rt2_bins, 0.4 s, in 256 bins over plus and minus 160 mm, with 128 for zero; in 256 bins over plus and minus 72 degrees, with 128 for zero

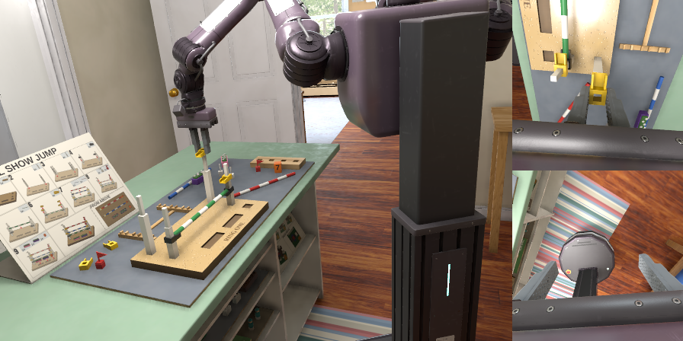R 420 -136 1099, 0 0 -100, 0 -100 0, 110. L 309 489 1025, 5 -3 -100, 55 83 0, 22. Base. Camera -910 471 1379, 93 -10 -34, -15 -98 -11

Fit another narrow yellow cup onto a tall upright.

0 128 128 128 128 128 128 0 128 128 123 128 128 128 224 128 128 128
